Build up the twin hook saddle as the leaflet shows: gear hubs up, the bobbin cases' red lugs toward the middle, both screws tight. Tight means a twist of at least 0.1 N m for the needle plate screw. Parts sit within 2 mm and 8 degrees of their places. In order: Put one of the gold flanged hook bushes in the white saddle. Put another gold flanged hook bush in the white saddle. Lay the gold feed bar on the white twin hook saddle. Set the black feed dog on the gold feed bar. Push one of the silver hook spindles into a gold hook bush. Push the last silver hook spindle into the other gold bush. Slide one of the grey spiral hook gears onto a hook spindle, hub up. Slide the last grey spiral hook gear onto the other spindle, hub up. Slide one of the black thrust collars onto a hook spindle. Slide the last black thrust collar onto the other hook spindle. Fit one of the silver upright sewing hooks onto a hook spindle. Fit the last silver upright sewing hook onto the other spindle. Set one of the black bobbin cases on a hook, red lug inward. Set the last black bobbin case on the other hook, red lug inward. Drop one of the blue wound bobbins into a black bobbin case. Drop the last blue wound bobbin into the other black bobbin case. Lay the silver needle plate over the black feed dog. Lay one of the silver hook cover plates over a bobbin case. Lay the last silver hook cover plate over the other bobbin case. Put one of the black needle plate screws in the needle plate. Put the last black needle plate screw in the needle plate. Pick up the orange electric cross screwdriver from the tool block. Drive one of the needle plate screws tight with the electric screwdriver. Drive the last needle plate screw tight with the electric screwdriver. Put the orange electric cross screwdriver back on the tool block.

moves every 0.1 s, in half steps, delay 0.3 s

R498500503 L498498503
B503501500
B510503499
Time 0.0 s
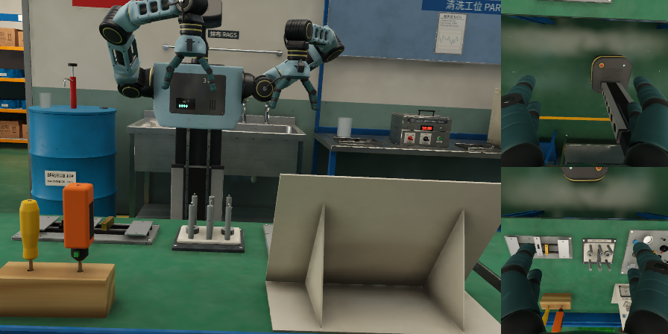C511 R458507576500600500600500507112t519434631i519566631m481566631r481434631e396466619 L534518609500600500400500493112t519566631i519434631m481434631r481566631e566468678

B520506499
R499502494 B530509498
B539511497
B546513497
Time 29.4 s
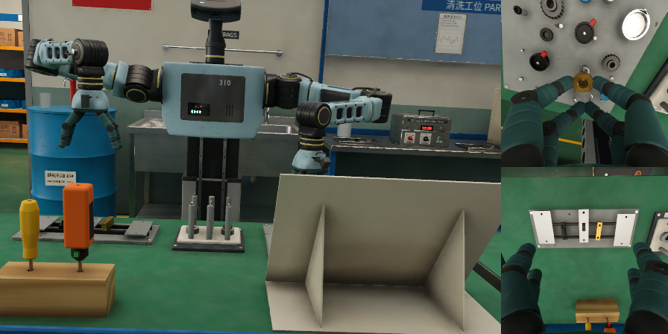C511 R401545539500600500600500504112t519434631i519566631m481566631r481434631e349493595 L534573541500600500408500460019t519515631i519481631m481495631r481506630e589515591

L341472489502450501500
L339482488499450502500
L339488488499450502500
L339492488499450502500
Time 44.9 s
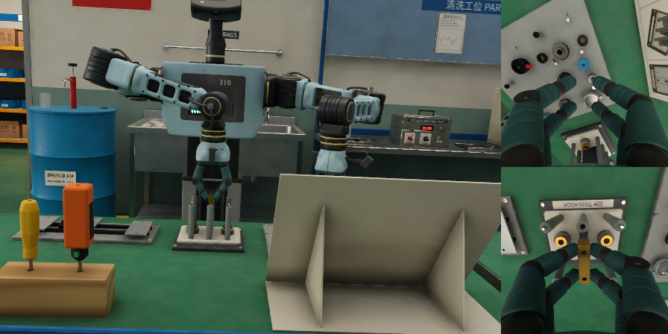C511 R479572533500600500600500502009t519487630i519512631m481512631r481487631e407498552 L549570512500600500463500407019t518517631i519482631m481482631r481517631e582515581

R496510502
R499510502
R499506502
hold
hold
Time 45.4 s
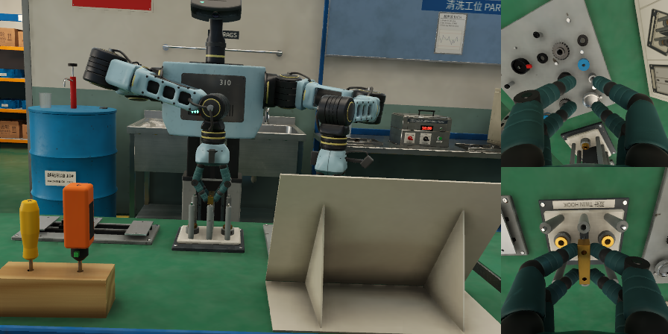C511 R479573533500600500600500503009t519487630i519512631m481512631r481487631e407499552 L549570512500600500463500407019t518517631i519482631m481482631r481517631e582515581

hold
R498514503
R498530503
R498540503
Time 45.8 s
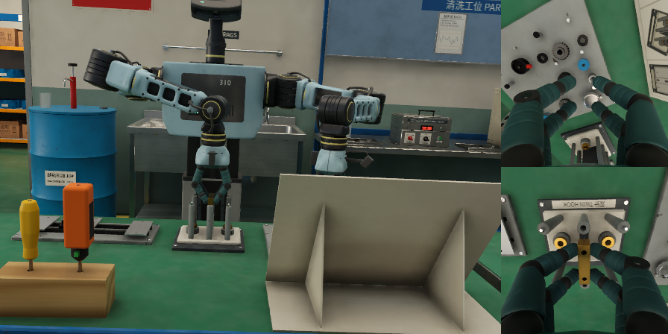C511 R479574533500600500600500503009t519487630i519512631m481512631r481487631e407499552 L549570512500600500463500407019t518517631i519482631m481482631r481517631e582515581

R498538503
R498524503
hold
hold
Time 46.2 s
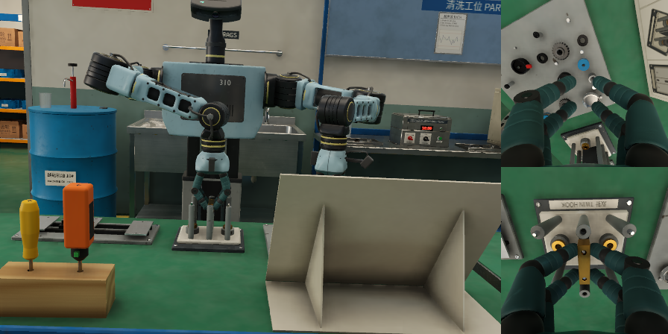C511 R479580533500600500600500503009t519487630i519512631m481512631r481487631e408502551 L549570512500600500463500407019t518517631i519482631m481482631r481517631e582515581

hold
Rt500507497i500489495m500488495r500512495
Rt500502500i500496499m500496499r500504499
Rt500499500i500501500m500501500r500499500
Rt500497500i500503500m500503500r500497500
R499500502
hold
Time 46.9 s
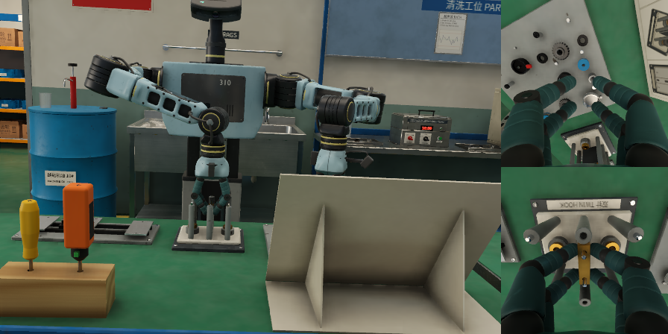C511 R479581533500600500600500503009t519487630i519512631m481513631r481487631e408503551 L549570512500600500463500407019t518517631i519482631m481482631r481517631e582515581

hold
Ri500502500m500502500r500498500
Rt500499500
hold
Ri500501500
Rt500499501
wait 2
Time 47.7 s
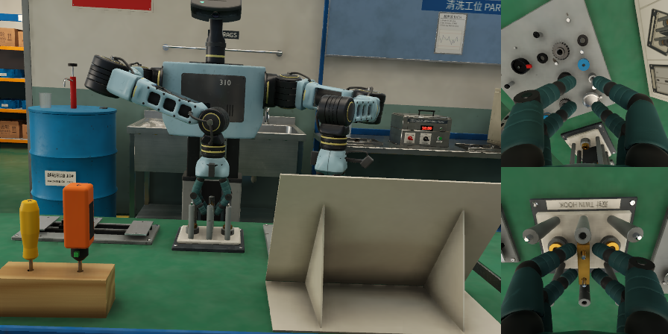C511 R479581533500600500600500503018t519482631i519517631m481517631r481483631e408503551 L549570512500600500463500407019t518517631i519482631m481482631r481517631e582515581

R498472503t500498500i500502500m500502500r500498500
R493446502e492470504
R475426503i500502500m500502500
R446424503
R402444504
R364470505e380482533 L496498502
R338500505e364494546
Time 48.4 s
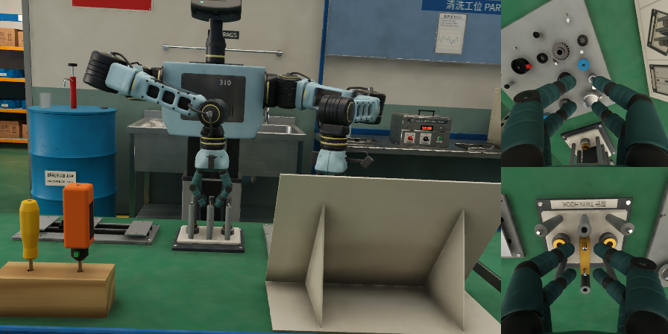C511 R477573533500600500600500503022t519481631i519519631m481519631r481481631e403498552 L549570512500600500463500407019t518517631i519482631m481482631r481517631e582515581

R330520506e363506557
R329532507e367520568
R331540507e374524579
R331544507e385528588
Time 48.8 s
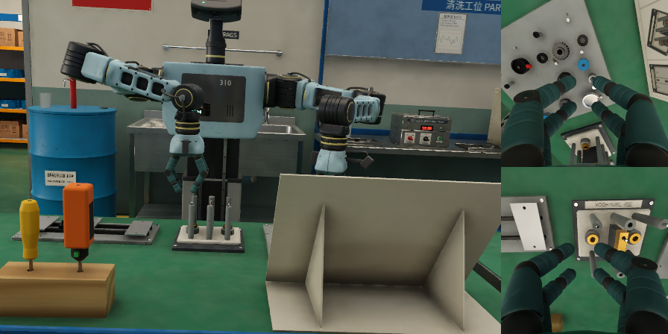C511 R459568533501600499600499503023t519480631i519519631m481519631r481481631e388495556 L549570512500600500463500407019t518517631i519482631m481482631r481517631e582515581

R331546507e398528593
R329546507
R330546509500500503500
R336546508
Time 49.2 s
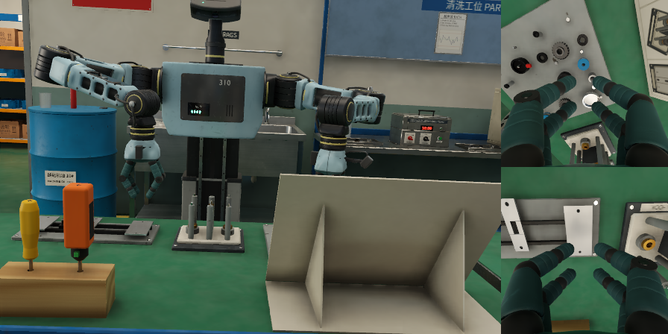C511 R432574534501600500600499503023t519480631i519519631m481519631r481481631e366498569 L549570512500600500463500407019t518517631i519482631m481482631r481517631e582515581

R344544507
R370538507
R398530506
R437518506
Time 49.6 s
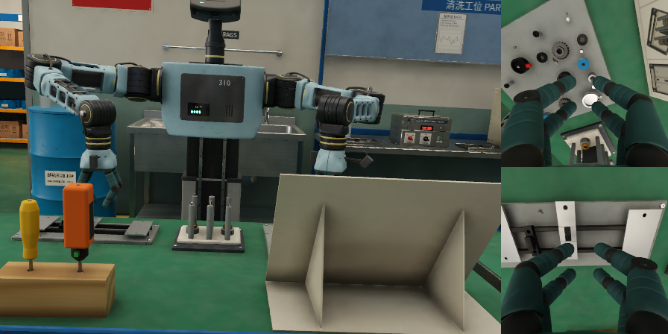C511 R401582534501600500600499503023t519480631i519519631m481519631r481481631e350506590 L548570512500600500463500407019t518517631i519482631m481482631r481517631e582515581

hold
hold
hold
hold
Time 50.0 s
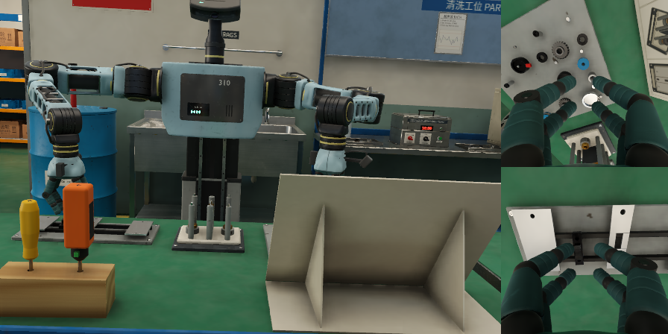C511 R386587535501600500600499503023t519480631i519519631m481519631r481481631e347508596 L548570512500600500463500407019t518517631i519482631m481482631r481517631e582515581

R500520503500494500500
R502538501500490500500
R502548501500490500500
R502542501
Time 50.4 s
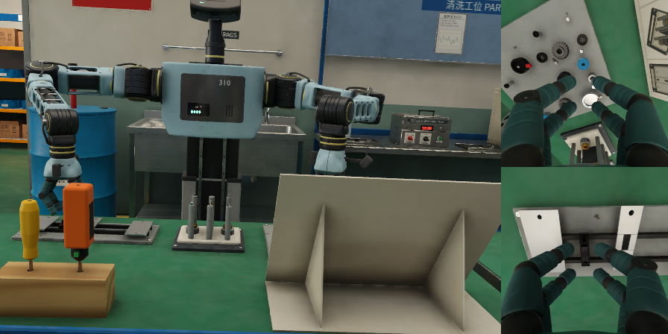C511 R385587535500600500600500503023t519480631i519519631m481519631r481481631e346508597 L548570512500600500463500407019t518517631i519482631m481482631r481517631e582515581

R500528503
hold
hold
hold
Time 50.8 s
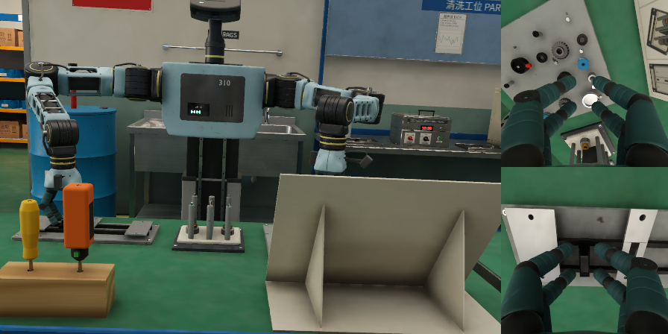C511 R385595535500600501600500508023t519480631i519519631m481519631r481481631e347509594 L548570511500600500463500407019t518517631i519482631m481482631r481517631e582515581

hold
Rt500505500i500496500m500496500r500504500
hold
Ri500496500m500496500r500505500
Rt500505500i500496500m500496500r500505500
Rt500505500i500496500m500496500
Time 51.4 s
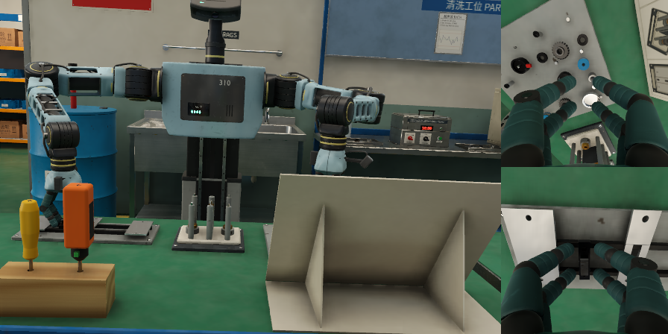C511 R385595535500600500600500508020t518482631i519518631m481518631r481482631e347509594 L548570512500600500463500407019t518517631i519482631m481482631r481517631e582515581

Ri500496500m500496500r500504500
Rt500501500i500499500m500499500r500501500
Rt500503498i500494498m500495498r500506498
Rt500507497i500489496m500490496r500511496
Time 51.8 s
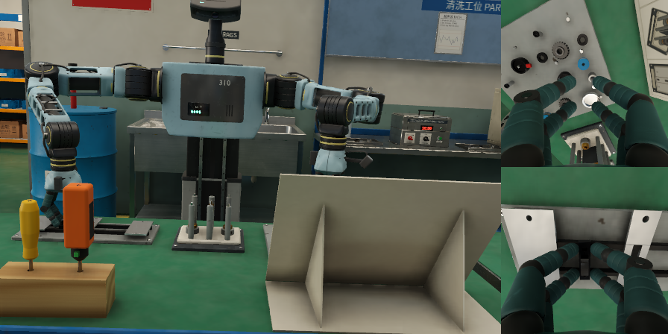C511 R385595535500600500600500508012t518487631i519515631m481514631r481486631e347509594 L548570512500600500463500407019t518517631i519482631m481482631r481517631e582515581

Rt500509496i500487494m500487494r500513494
R499500502t500508497m500488495
R499494502i500488495
R499482502r500511495
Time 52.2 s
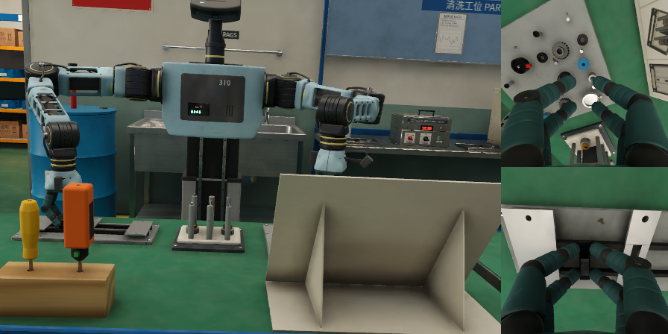C511 R385595535500600500600500508010t518488631i519514631m481513631r481487631e347509594 L548570512500600500463500407019t518517631i519482631m481482631r481517631e582515581

R500468503
R500458503
R502466504
R502480501
hold
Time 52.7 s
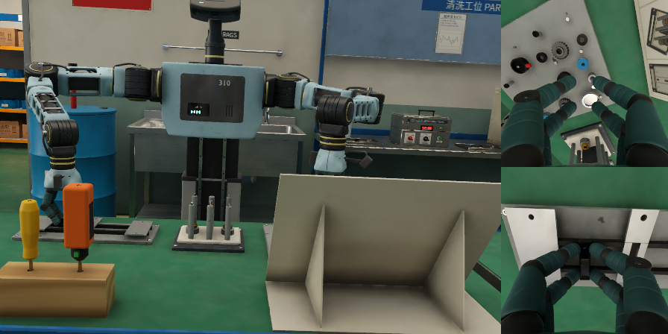C511 R385593535500600500600500508009t518488630i519513630m481513630r481488630e347509595 L548570511500600500463500407019t518517631i519482631m481482631r481517631e582515581

hold
hold
R500498503
R513494503
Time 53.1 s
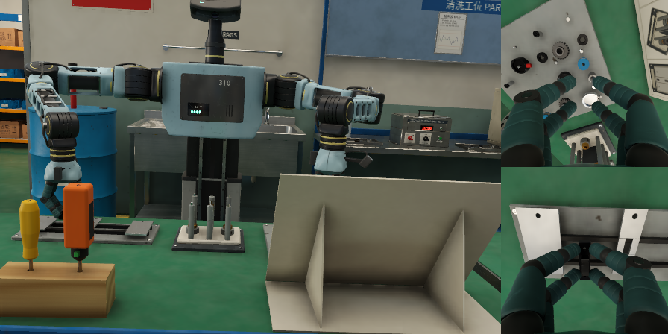C511 R385589535500600500600500508009t518488630i519513630m481513630r481488630e347509596 L548570512500600500463500407019t518517631i519482631m481482631r481517631e582515581

R534488502
R568478500
R602468499500502500500
R631460499
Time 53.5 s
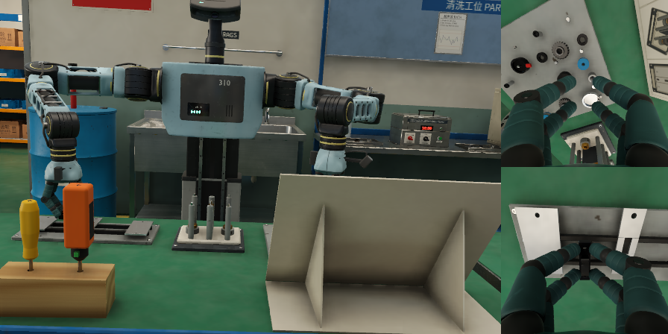C511 R386589535500600500600500508009t518488630i519513630m481513630r481488630e347509596 L548570512500600500463500407019t518517631i519482631m481482631r481517631e582515581

R648454500e551474410
R655452500e564472403
R658450500498502499500e579468400
R658450500e590470403
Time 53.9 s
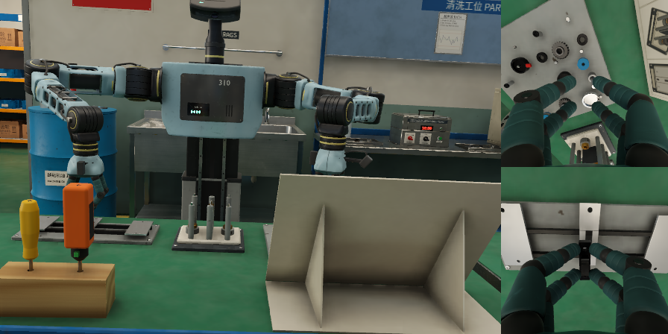C511 R406583534500600500600500507009t518488630i519513630m481513630r481488630e352506585 L548570512500600500463500407019t518517631i519482631m481482631r481517631e582515581

R658450500e602472407
R658450500501502498500e612476413
R660452501e620478422
R661460500500502497500e631482430
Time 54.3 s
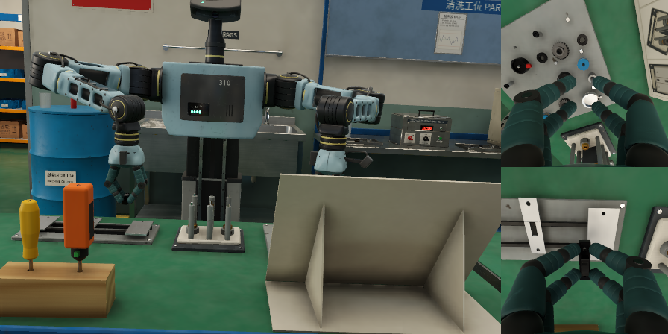C511 R431575534499600500600501506009t518488630i519513630m481513630r481488630e366501569 L548570512500600500463500407019t518517631i519482631m481482631r481517631e582515581

R662470501e635490441
R655482500500502497500e636496454
R640492501500502497500
R607510500
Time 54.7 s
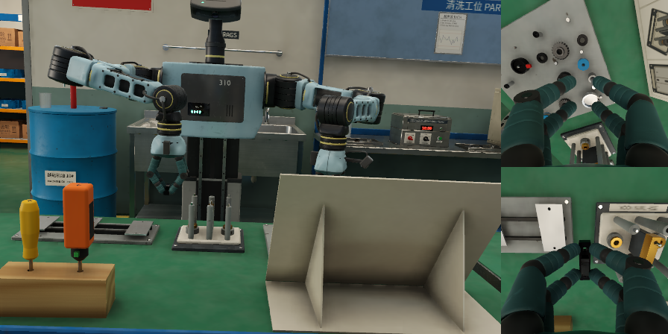C511 R458568533499600500600501505009t518488630i519513630m481513630r481488630e387497556 L549570512500600500463500407019t518517631i519482631m481482631r481517631e582515581

R566530501
R529538502
R507528501
hold
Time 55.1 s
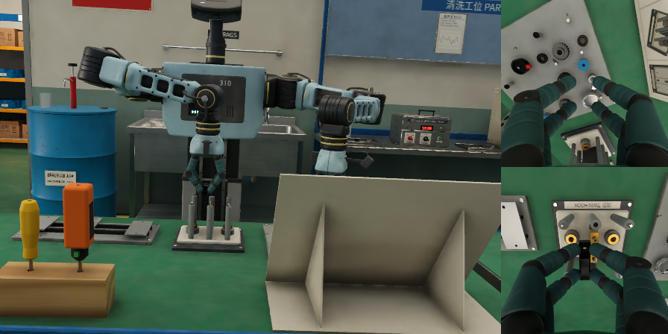C511 R476568533499600501600501505009t518488630i519513630m481513630r481488630e402498552 L549570512500600500463500407019t518517631i519482631m481482631r481517631e582515581

hold
hold
hold
R496502502
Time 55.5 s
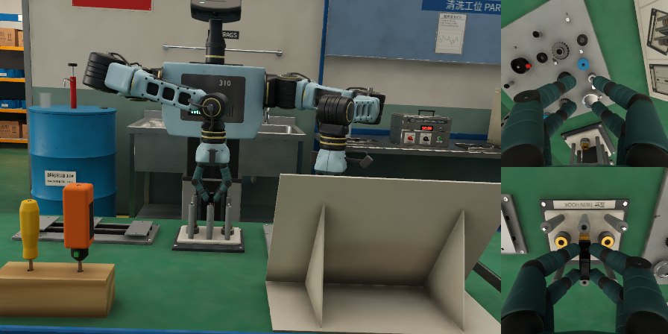C511 R479573533500600500600500504009t518488630i519513630m481513630r481488630e406501552 L548570512500600500463500407019t518517631i519482631m481482631r481517631e582515581

R494506501
R494510501
R496510502
R499508502
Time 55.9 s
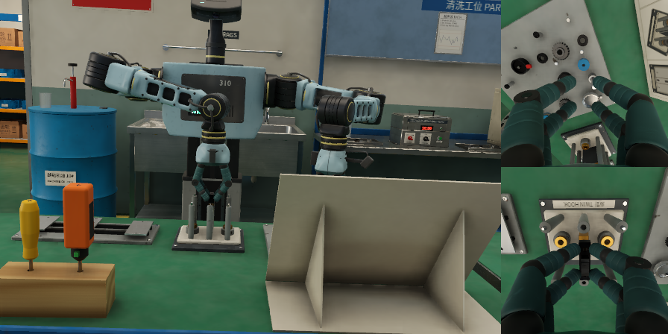C511 R479573533500600500600500505009t518488630i519513630m481513630r481488630e406501552 L549570512500600500463500407019t518517631i519482631m481482631r481517631e582515581

hold
hold
hold
hold
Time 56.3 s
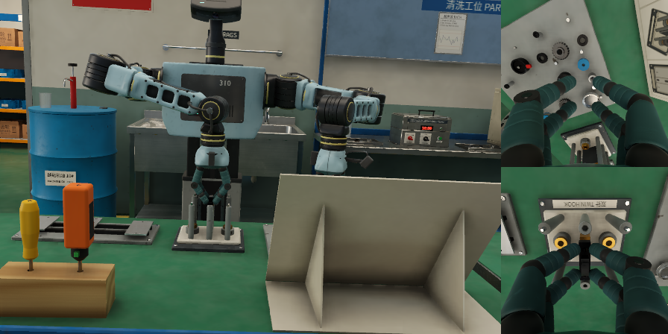C511 R479575533500600500600500504009t518488630i519513630m481513630r481488630e406502551 L549570512500600500463500407019t518517631i519482631m481482631r481517631e582515581

R498506503
R498514503
hold
hold
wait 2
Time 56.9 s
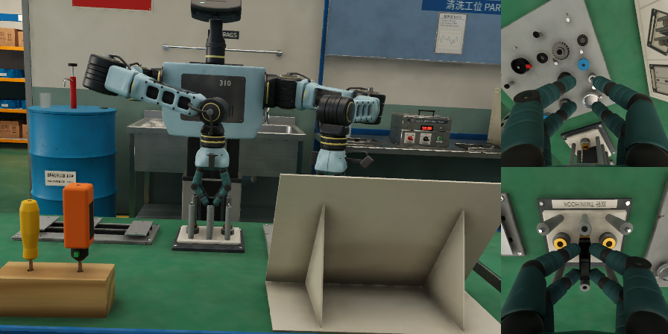C511 R479576533500600500600500504009t518488630i519513630m481513630r481488630e406503551 L549570512500600500463500407019t518517631i519482631m481482631r481517631e582515581

Rt500505498i500491496m500491496r500508497
Rt500502499i500497499m500497499r500503499
Rt500499500i500501500m500501500r500499500
Rt500497500i500503500m500503500r500497500
hold
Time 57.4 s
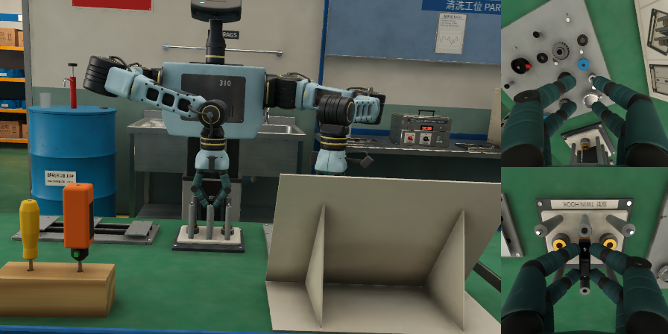C511 R479577533500600500600500505009t518488630i519513630m481513630r481488630e406503551 L549570512500600500463500407019t518517631i519482631m481482631r481517631e582515581

hold
Rt500498500r500499500
Ri500501500m500501500r500498500
hold
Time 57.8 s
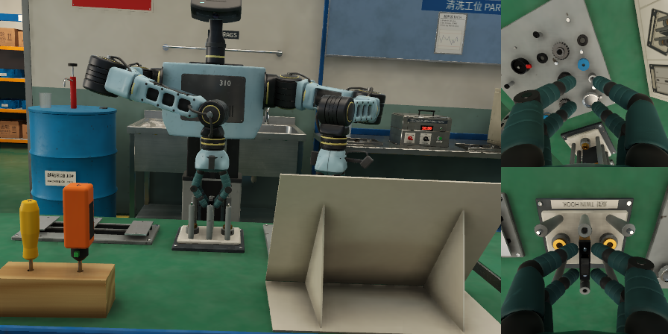C511 R479577533500600500600500505016t518484631i519516631m481516631r481484631e406503551 L549570512500600500463500407019t518517631i519482631m481482631r481517631e582515581

Rt500499500
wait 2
R496478502t500489500i500511500m500511500r500490500
R490456503
R461446505e460466509
R424452509t500497500i500504500m500504500
R386468512500502500500
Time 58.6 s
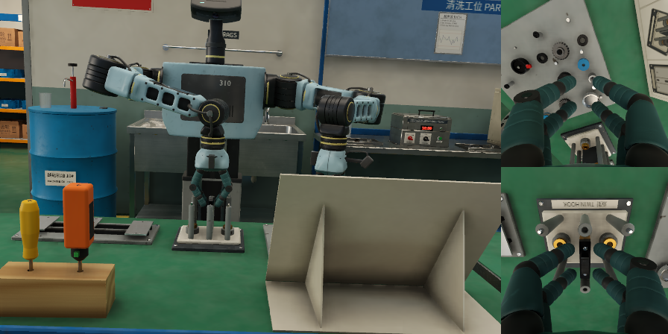C511 R478574533500600500600500505032t518475631i519523631m481523631r481477631e405502551 L549570511500600500463500407019t518517631i519482631m481482631r481517631e582515581

R359484514
R345496515
R341502514e368504564
R340504516e372504578
